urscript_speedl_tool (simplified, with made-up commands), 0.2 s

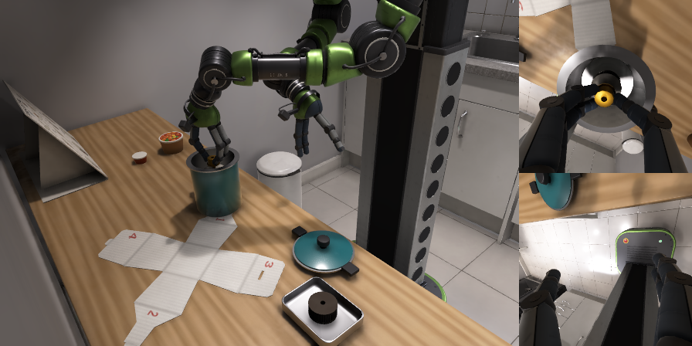R 125 487 928, 26 91 -34, -55 42 72, 126, tips 0 -75 145, 12 73 147, -12 74 147. L -153 471 889, 8 100 -5, -85 9 51, 18, tips 0 18 145, 12 -18 146, -12 -17 146. Base. Camera 1440, -4 51 86, 100 7 0

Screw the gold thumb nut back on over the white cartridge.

right: speedl(in_tool([0.000, 0.000, 0.000, 0.00, 0.00, 0.00]), a=5)
right: rq_move(0)
right: set_thumb([0.000, 0.000, 0.000])
right: set_index([0.000, 0.000, 0.000])
right: set_middle([0.000, 0.000, 0.000])
left: speedl(in_tool([-0.001, 0.001, 0.018, 0.00, 0.00, 0.00]), a=5)
left: rq_move(248)
left: set_thumb([0.000, 0.000, 0.000])
left: set_index([0.000, 0.000, 0.000])
left: set_middle([0.000, 0.000, 0.000])
set_base([0.000, 0.000, 0.00])
